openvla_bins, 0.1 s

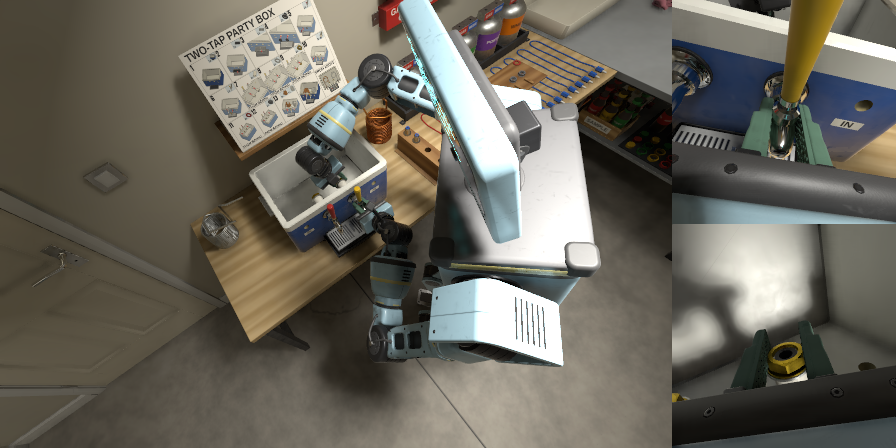R 15 -157 1146, 46 20 86, 70 -68 -22, 30. L 81 -70 1069, -47 -48 74, 82 -55 16, 23. Base. Camera 1079, -16 -46 -87

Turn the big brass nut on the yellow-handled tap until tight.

128 128 128 131 133 125 1 128 128 128 128 128 128 0 128 128 128
